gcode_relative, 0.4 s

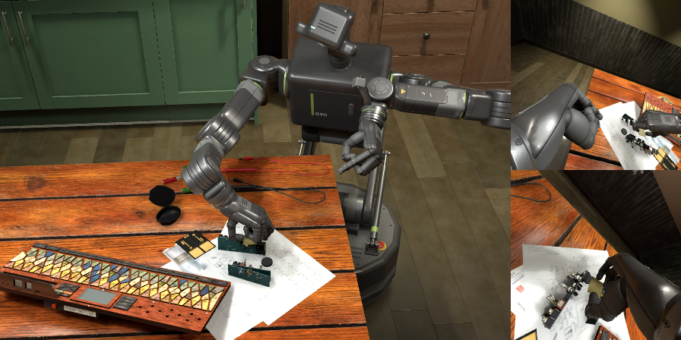R 712 -113 60, 16 5 -99, -21 98 1, 15, tips 17 24 106, 17 66 108, 6 44 71, -10 40 62, -21 40 57. L 566 76 201, 55 -61 -57, -74 -67 0, 0, tips 21 -44 80, 17 -47 124, 6 -44 74, -10 -40 66, -22 -38 60. Camera 1745 180 1142, -75 -20 -63, -25 97 -2

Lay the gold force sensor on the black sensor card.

T1 G91 G1 X-11.9 Y-87.1 Z5.7 A-1.3 B8.2 C-14.2 S13.6
T2 G91 G1 X-0.1 Y-0.4 Z0.1
